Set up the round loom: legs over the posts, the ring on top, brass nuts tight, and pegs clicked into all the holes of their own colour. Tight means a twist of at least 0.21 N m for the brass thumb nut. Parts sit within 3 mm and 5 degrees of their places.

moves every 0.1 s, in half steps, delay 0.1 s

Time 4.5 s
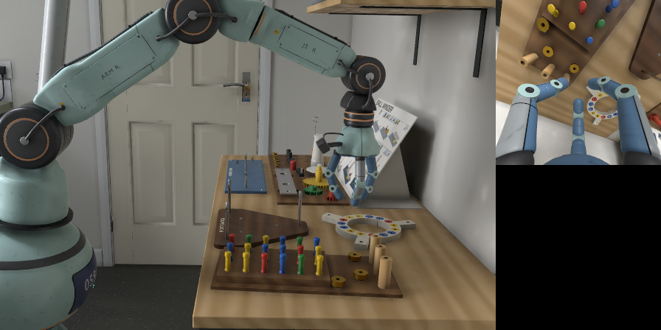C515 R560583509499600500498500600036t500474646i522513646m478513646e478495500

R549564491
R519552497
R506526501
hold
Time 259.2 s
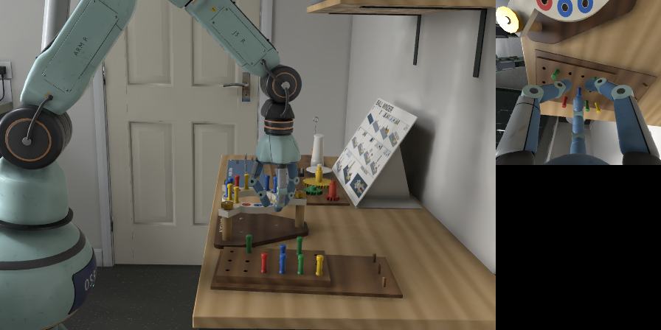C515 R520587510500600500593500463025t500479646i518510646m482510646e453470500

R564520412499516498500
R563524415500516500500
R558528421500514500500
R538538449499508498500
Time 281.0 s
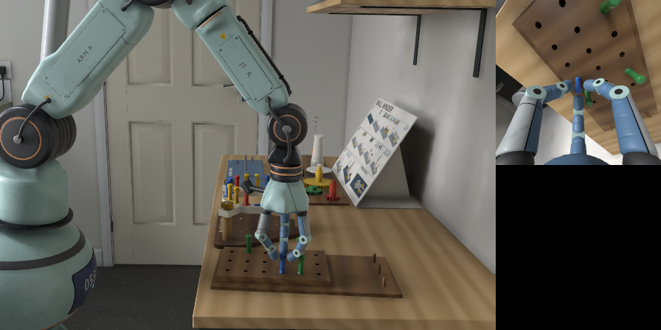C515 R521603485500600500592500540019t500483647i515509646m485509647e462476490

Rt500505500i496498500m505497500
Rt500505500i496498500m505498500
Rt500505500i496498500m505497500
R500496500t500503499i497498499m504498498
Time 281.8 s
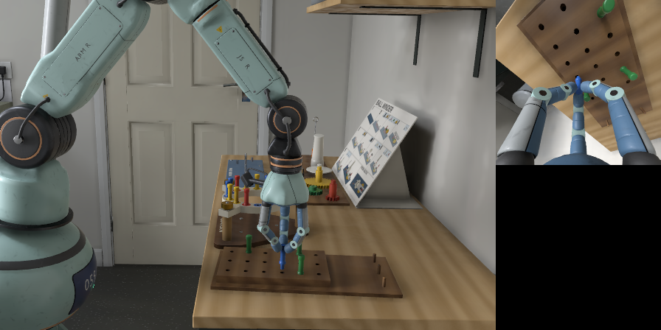C515 R521598486500600500591500541007t500489646i511506646m490506647e459475491

R480460590498490501500i484492490
R479464595500488500500
R479466598500488500500
R479466598501488502500
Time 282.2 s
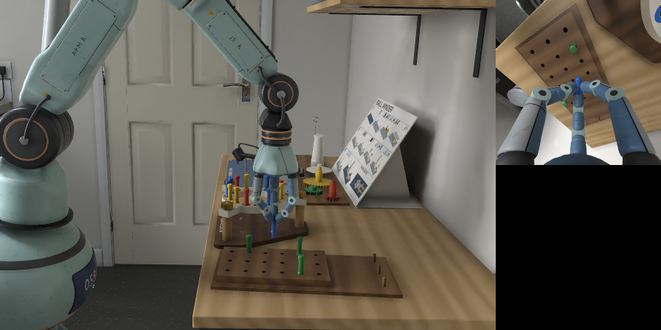C515 R516589506500600500587500548007t500489646i511506646m490506646e452469497

R478468596501488502500
R478468596503488501500
R479468595503488501500
R480474590501488502500
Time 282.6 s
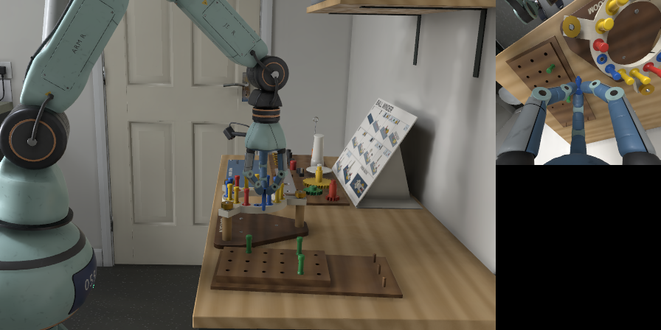C515 R512581527500600500583500556007t500489646i511506646m490505646e447466504

R486496562500492500500
R494520530
R498520511
R499508503503500501500
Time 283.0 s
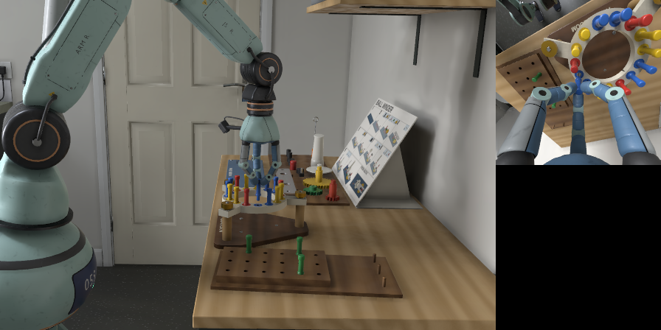C515 R509582539500600499580500560007t500489646i511506646m490506646e446467508

hold
hold
hold
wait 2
R499506498502500499500
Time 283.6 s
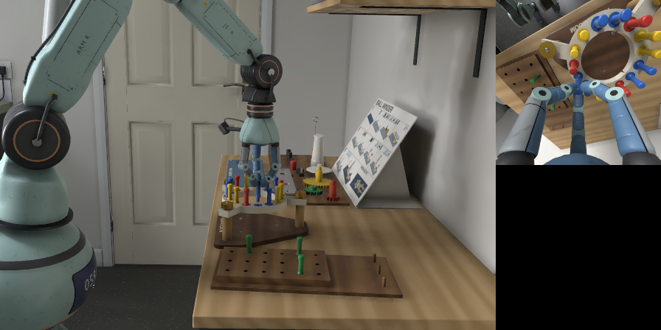C515 R509582539500600500580500560007t500489646i511506646m490505646e447467508

R499514496503500498500
R501518497
R500520500
R498522501
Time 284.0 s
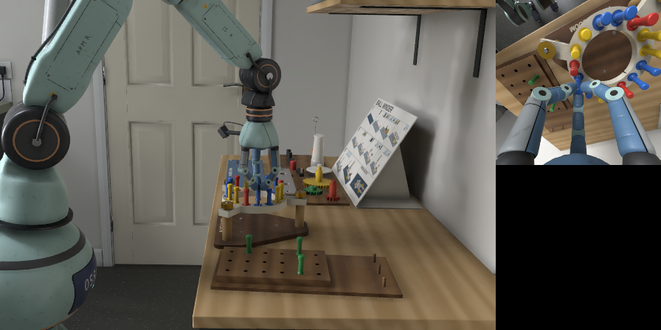C515 R509584538501600502580498560007t500489646i511506646m490506646e447467508

R498526501
R500528500
R500530500
R500528500
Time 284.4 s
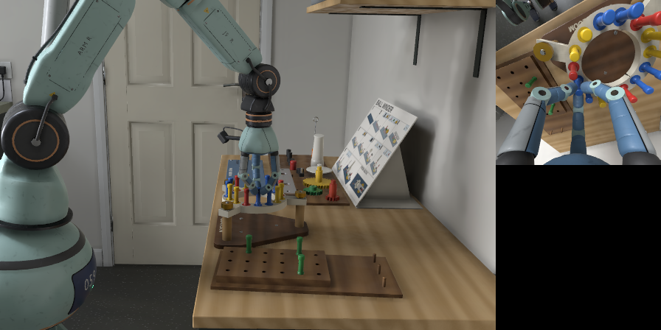C515 R509587539502600502580497560007t500490645i511506645m490506646e449468509

R500518500
R500506500
R500494500
R500492500
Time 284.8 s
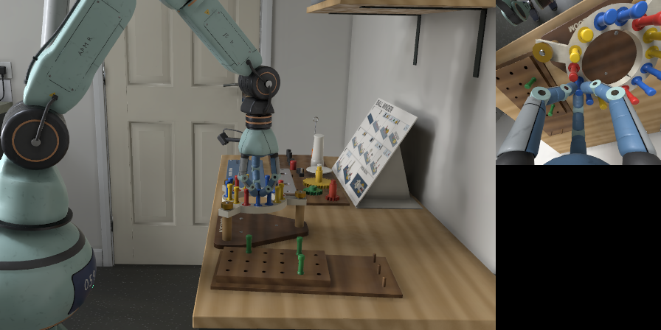C515 R509588539501600502580498560007t500490645i511506645m490505645e449469509

hold
hold
Rt500506497i492495496m508495496
R500490500t500500499i499500500m501500500
R500470500t500498500i502501500m498501500
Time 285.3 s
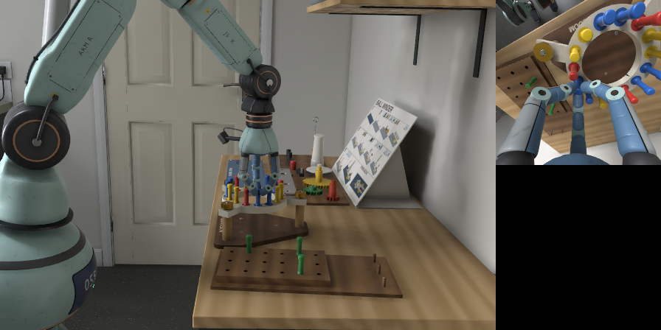C515 R509587539501600502580498560008t500489646i511506646m490506646e449468509

R499444498t500496500i503502500m497502500
R489422495t500490501i509505500m491505500
R477408491t500490500i507504500m491505500
R451418480t500492500i506503500m493504500
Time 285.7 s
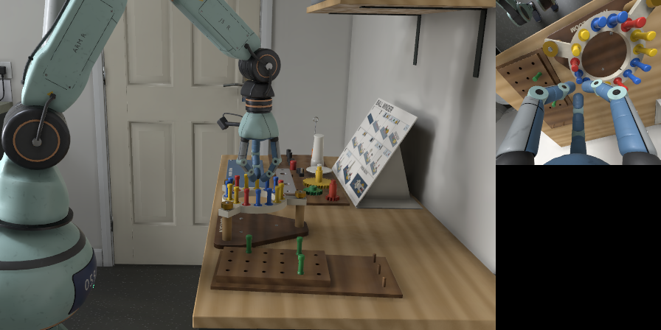C515 R508576538501600502580498560015t500485646i514508646m487507646e443464506

R424436469t500496500
R410460461i502501501
R408474463
R424484469
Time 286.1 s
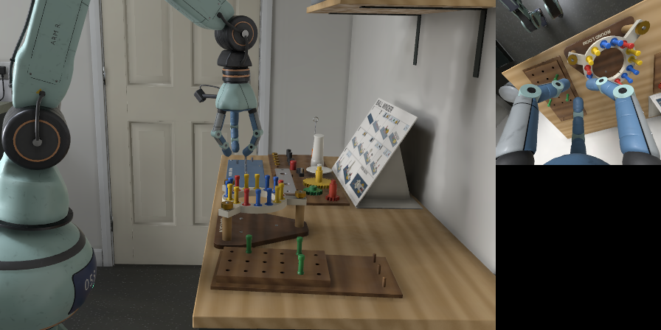C515 R496562533502600502580497560030t500477646i520511646m480511646e424457498

R447490478
R473496489
R491500497
hold
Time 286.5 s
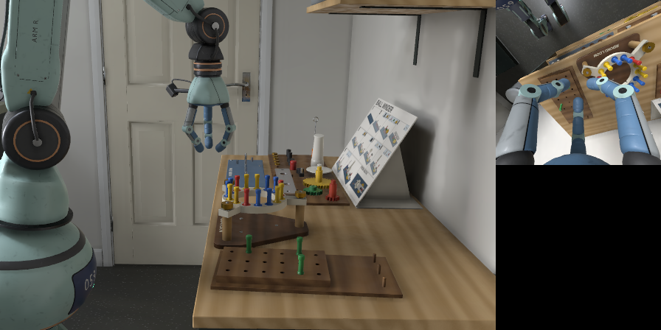C515 R481559527502600502580497560031t500477646i521512647m480511646e412455493

R500500500500500500500
hold
hold
hold
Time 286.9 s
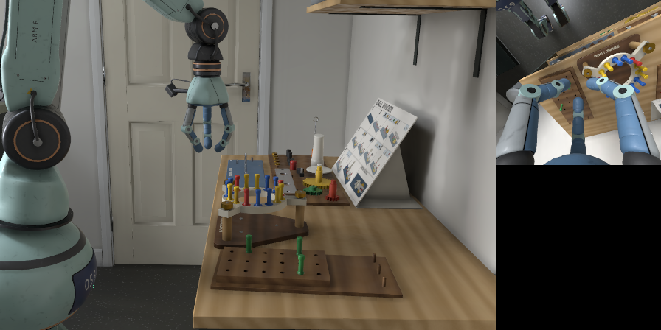C515 R481559527502600502580498560031t500477646i521512647m480511646e411455493

hold
hold
hold
hold
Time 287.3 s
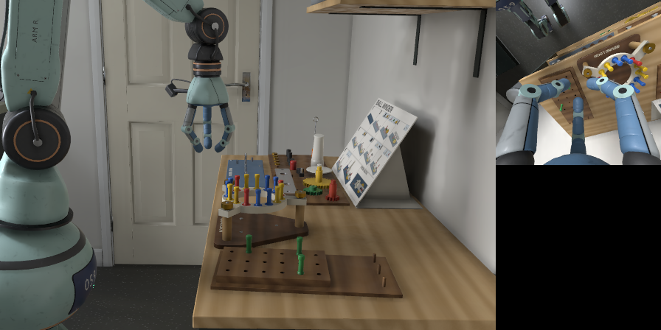C515 R481559527501600502580498560031t500477646i521512647m480511646e412455493

hold
hold
hold
hold
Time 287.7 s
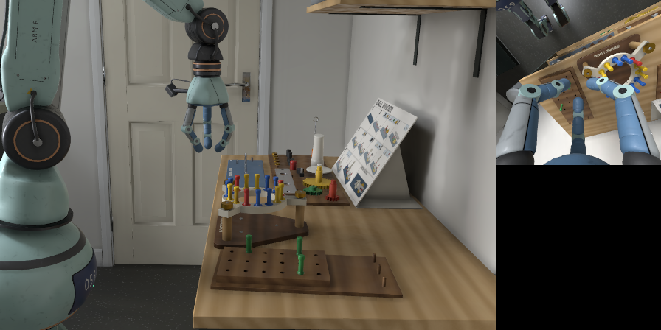C515 R481559527501600502580498560031t500477646i521512647m480511646e412455493

done
